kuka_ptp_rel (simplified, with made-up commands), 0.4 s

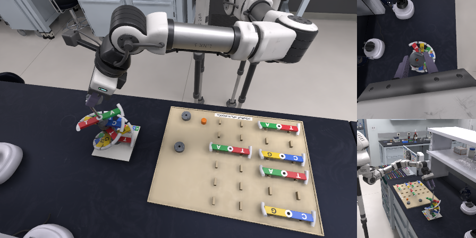R joints -21 100 76 92 76 63 4, 739 -375 298, 13 -63 -76, -98 -21 1, 38. Torso joints 677. Base. Camera 1009 -79 668, -52 -14 -84, -17 98 -6

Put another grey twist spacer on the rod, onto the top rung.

PTP_REL {A1 1.18, A2 0.21, A3 0.37, A4 -0.65, A5 0.32, A6 -0.26, A7 -0.53}
GRIP(27.8)
